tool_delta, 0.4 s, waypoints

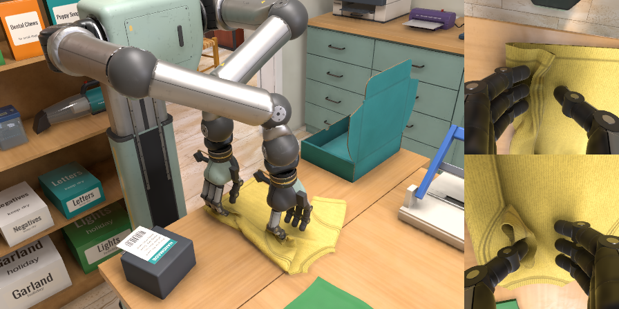R 89 670 740, 8 99 6, 71 -10 70, 30, tips 0 -25 145, 23 23 146, 0 23 147, -23 23 146. L -63 674 853, 1 100 2, 72 -2 69, 27, tips 0 23 145, 23 -22 147, 0 -22 147, -23 -22 147. Base. Camera 706, -4 52 85, 100 7 0

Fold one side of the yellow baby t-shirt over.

R499517502499500500499t500500500i500500500m500500500r500500500 L500513501498500500499t500500500i500500500m500500500r500500500 B500500500
